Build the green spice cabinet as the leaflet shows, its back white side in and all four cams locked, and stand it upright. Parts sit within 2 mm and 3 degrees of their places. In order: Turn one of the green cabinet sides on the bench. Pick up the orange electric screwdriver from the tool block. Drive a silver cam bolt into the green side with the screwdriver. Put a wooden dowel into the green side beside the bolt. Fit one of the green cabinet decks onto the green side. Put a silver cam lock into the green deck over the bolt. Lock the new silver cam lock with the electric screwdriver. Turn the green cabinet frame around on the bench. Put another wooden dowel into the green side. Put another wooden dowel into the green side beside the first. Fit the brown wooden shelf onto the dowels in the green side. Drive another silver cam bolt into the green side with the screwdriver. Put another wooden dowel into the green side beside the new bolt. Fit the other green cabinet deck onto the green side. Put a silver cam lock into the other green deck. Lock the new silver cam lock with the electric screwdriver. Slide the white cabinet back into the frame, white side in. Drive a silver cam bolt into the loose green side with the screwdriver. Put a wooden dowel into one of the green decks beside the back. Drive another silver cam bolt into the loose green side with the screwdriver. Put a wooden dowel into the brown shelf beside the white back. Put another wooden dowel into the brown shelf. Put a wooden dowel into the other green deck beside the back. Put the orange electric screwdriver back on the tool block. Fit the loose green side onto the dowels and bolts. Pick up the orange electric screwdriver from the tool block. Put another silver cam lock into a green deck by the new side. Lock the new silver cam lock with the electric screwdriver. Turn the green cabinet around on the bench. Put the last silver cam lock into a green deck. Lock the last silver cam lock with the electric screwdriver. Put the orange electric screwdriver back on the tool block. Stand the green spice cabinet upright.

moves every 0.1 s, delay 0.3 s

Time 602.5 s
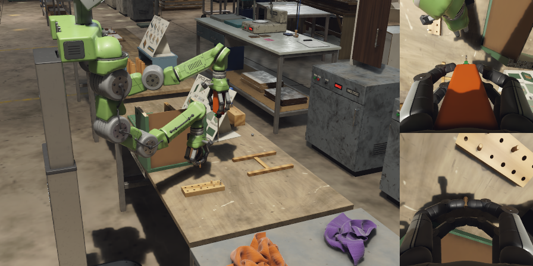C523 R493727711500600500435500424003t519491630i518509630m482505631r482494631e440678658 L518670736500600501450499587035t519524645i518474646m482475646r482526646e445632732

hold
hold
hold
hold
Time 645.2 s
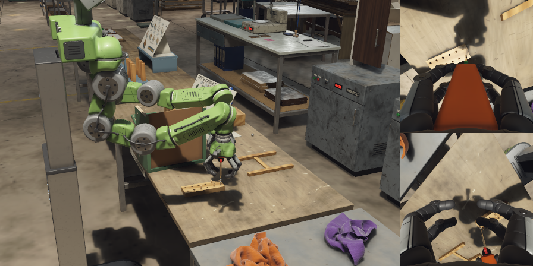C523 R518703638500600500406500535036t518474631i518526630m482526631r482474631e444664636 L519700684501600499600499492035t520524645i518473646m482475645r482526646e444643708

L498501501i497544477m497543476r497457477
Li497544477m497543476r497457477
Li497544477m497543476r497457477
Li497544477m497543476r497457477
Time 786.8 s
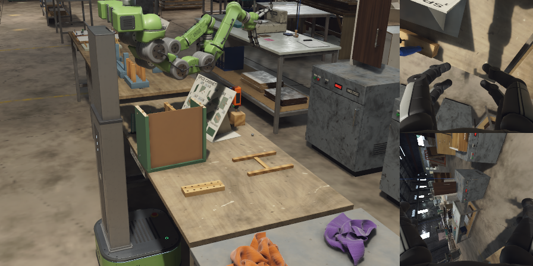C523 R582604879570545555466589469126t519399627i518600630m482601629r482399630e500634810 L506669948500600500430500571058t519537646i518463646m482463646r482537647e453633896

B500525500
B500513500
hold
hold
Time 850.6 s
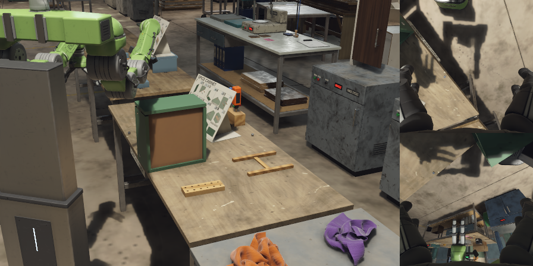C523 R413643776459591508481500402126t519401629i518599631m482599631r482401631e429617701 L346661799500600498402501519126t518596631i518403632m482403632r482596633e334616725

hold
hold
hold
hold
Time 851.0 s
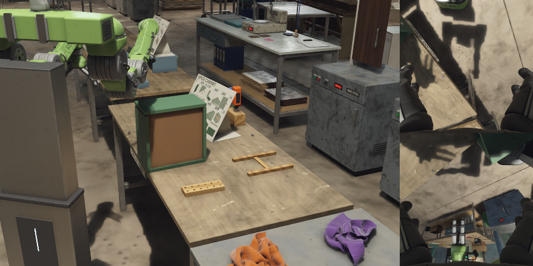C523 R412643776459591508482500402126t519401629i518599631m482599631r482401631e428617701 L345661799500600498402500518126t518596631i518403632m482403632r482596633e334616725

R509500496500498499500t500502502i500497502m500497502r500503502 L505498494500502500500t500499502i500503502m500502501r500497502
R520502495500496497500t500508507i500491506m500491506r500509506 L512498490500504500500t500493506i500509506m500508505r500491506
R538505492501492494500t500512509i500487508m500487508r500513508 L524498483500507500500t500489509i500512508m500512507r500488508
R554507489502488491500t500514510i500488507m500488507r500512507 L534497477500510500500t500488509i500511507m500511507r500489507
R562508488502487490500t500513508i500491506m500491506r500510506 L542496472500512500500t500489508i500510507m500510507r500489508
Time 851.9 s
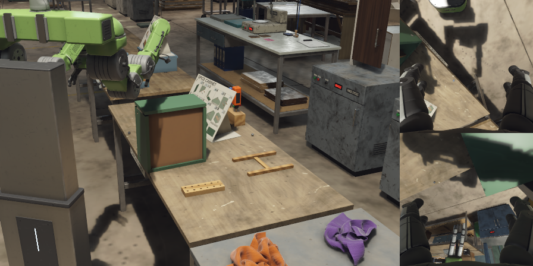C523 R434646773469595503499503400126t519417641i518585640m482585640r482415639e436611699 L359660790500600498406501533126t518583641i518416641m482415640r482583641e340619718

R560508489501487488500t500507500i500488501m500488501r500512501 L544497470500514499500t500495500i500512500m500510501r500488500
R560508489501486488500i500488500m500488500r500512500 L544497470499514500500t500496500i500511500m500512500r500491500
R556507490502487489500t500504500i500490500m500490500r500511500 L545496471499513500500t500495500i500505500m500505500r500496500
R542506492502491492500t500506500i500496500m500496500r500505500 L545496471500513499500t500490500i500504500m500505500r500497500
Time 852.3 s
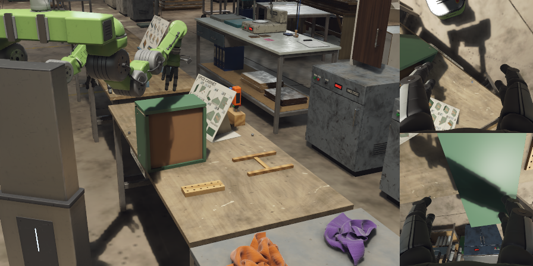C523 R463650768484599500521503402126t519428646i518572647m482572646r482427646e446606698 L380658777500600499414500552123t518571647i518432647m482430646r482567647e349620710

R525503495501495495500t500510500i500497500m500497500r500504500 L544496470500514499500t500495501i500506501m500505501r500495501
R510500497501497497500t500502501i500493501m500493501r500508501 L543496470500514499500t500488503i500524501m500524501r500476501
Rt500512502i500474500m500474500r500526500e501493501 L542496471500513499500t500499500i500501500m500501500r500500499e520477487
R497499499t500501500i500500499m500500499r500499500 L543496471500513500500t500499499i500499499m500500499r500501499
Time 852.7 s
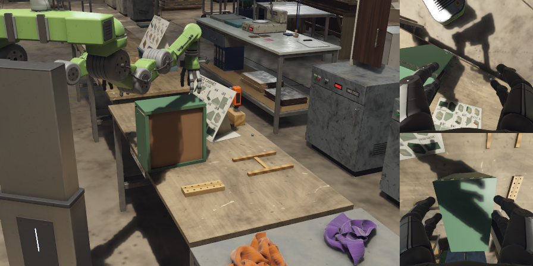C523 R487654764498600500539501408109t519435647i518559647m482559647r482441647e454606696 L400657764500600499427500568106t518563647i518441647m482440647r482559647e359619704

Rt500507500i500495500m500495500r500504500 L543495471500513499500t500502498i500488499m500489499r500512499
Rt500497498i500513499m500513499r500487499 L540496473500513499500
Rr500492499 L536497476500511499500
L525498482500508499500
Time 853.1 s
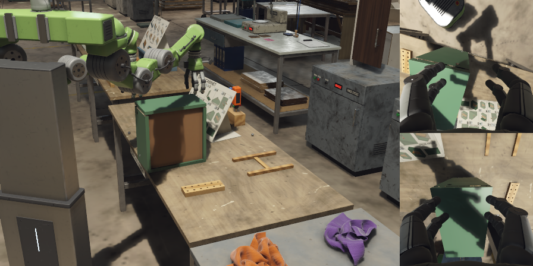C523 R490655764500600500541500409083t519445648i518544647m482544647r482456647e454605696 L420656752499600499443500582092t518557648i518449647m482448647r482551647e368613697

Rt500499500 L513498489501505499500
L504498495
hold
hold
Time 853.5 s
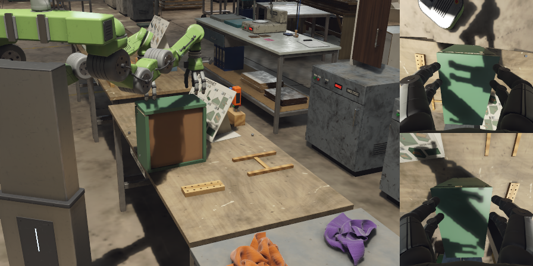C523 R491655764500600500541500409098t519443646i518556647m482556647r482444647e454605696 L436655742499600499457500590098t518557647i518443647m482443647r482557647e377610694

hold
hold
hold
R498499498 L498499499
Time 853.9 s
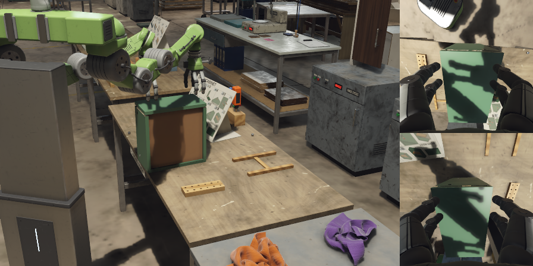C523 R490655764500600500541500409099t519442647i518557646m482557646r482443647e454605696 L438654741500600500459500591098t518557647i518443647m482443647r482557647e378610694

L497499500
hold
R497499499
hold
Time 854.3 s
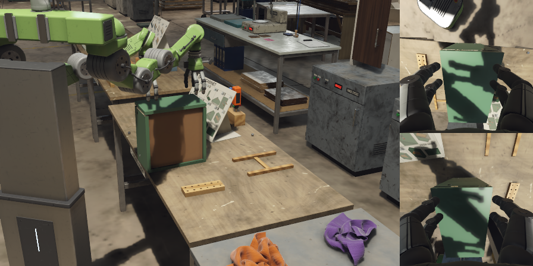C523 R490655764500600500541500409099t519442647i518557646m482557646r482443647e454605696 L438654741500600500459500591098t518557647i518443647m482443647r482557647e378610694

hold
hold
hold
hold
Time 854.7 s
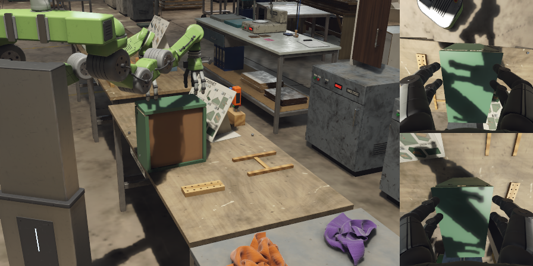C523 R490655764500600500541500409099t519442647i518557646m482557646r482443647e454605696 L437654741500600500459500591098t518557647i518443647m482443647r482557647e378610694

hold
hold
R497498498
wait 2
R498499498
hold
R498500498 L498500498
R498504498 L497505499
R497509498 L497510499
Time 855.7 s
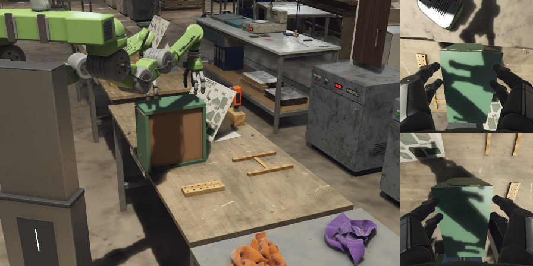C523 R490655764500600500541500409099t519442647i518557646m482557646r482443647e454605696 L437654741500600500459500591098t518557647i518443647m482443647r482557647e378610694

R497517499 L496518499
R496523499 L495523499500501500500
R497521499499501500500 L496520499
R498513499 L497513500
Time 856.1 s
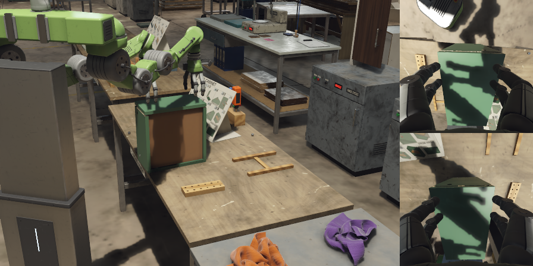C523 R489658764500600500541500409099t519442647i518557646m482557646r482443647e454607696 L437658741500600500459500591098t518557647i518443647m482443647r482557647e378612694

R498508498 L498509499
R498507497 L498509498
R498508498 L498509499499500500500
Li500499500r500499500
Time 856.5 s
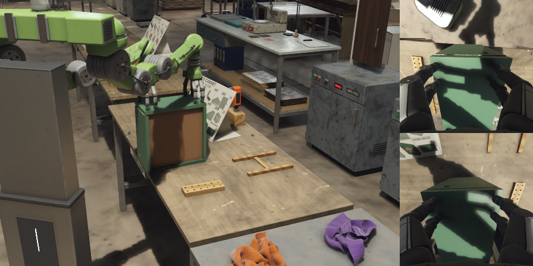C523 R489665765500600500540500408099t519442647i518557646m482557646r482443646e454611696 L436665741500600500460500591099t518557647i518443647m482443647r482557647e377618693

Ri500501500r500501501
hold
Rm500501501 L498508499i500499500
R499510498 L498511499r500499501
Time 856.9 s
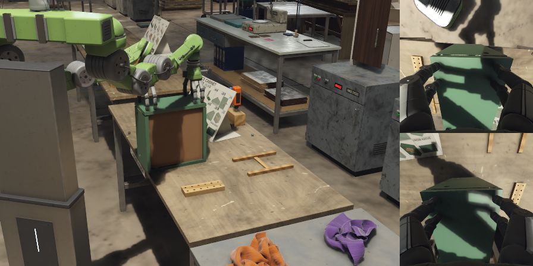C523 R489666764500600500540500408099t519442647i518557646m482557646r482442646e454612696 L436665741501600501460500591098t518557647i518443646m482442647r482558646e377618694

R499513498 L498514499m500501500
R499515498i500501501r500501501 L498516499r500498501
R499518499 L499518499
R499520499 L499520500m500501500
R499523499 L499522500
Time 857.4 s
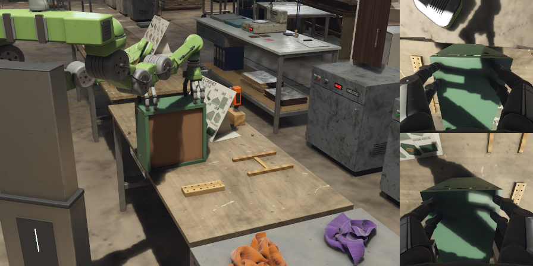C523 R489666764500600500540500408099t519442647i518557646m482557646r482442646e454612696 L436666741501600501460500591098t518557647i518443646m482442647r482558646e377619694

R499525499 L499523500
R499526499i500499500 L499524500i500498501
R500527498 L499525500i500498502r500497501
R500528498i500499500 L499526500
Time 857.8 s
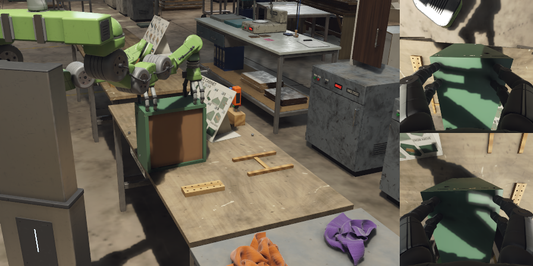C523 R489667764501600501540500408100t519442647i518558647m482557646r482443646e454612697 L436667741502600501460499591099t518558646i518443646m482442646r482558646e377619694

R500529499 L499527500t501499500r500496501
hold
R500530499r500501502 L499528500
Lt500498501m500501501r500496502
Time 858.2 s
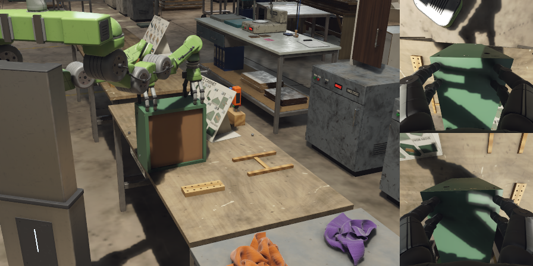C523 R489667764501600501540500408100t519442647i518558646m482557646r482442646e454612697 L436667741502600501460500591099t518558646i518443646m482443646r482558646e377619694

R500530499 Li500498503
hold
Rm500501502 Lr500495502
Li500497502
R500529499i500498501 L500527500
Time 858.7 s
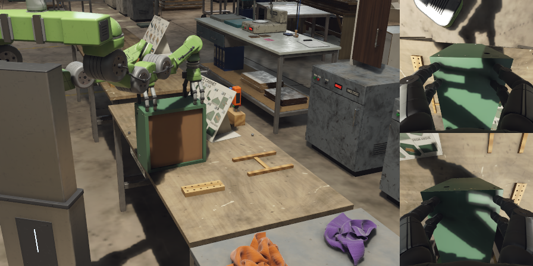C523 R489667764501600501540500408100t519442647i518558646m482557646r482443646e454612697 L436667741502600501460500591099t519558647i518443646m482443647r482558646e377619694

R500524499 L500522500m500499499
R500517499 L500515499499500503500i500498501
R500503499 L500502499
R500489499m500501501 L500488499500500503500t500501500
R500479499 L500478499
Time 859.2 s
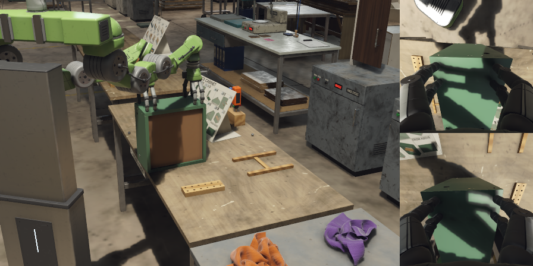C523 R489667764501600500540500408100t519442647i518558647m482557647r482443647e454611697 L436666741502600500460501591098t519557647i518442647m482443647r482557647e377619695

R498474498i500501499m500499499r500500499 L498474498i500502499r500501500
R496483495 L495485495r500503499
R496493495500499500500 L496494496
hold
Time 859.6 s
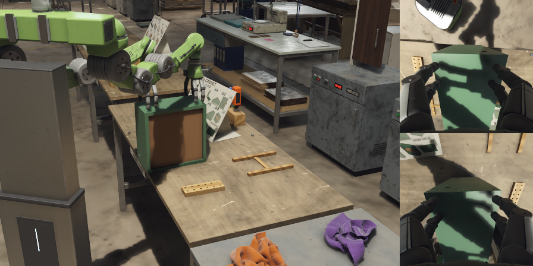C523 R490663765499600499540499408098t519442647i518556647m482558648r482443648e454609697 L437662742498600499459500591100t519557647i518440648m482442646r482554648e378615694

Lr500501499
hold
hold
R498500499 L497500499
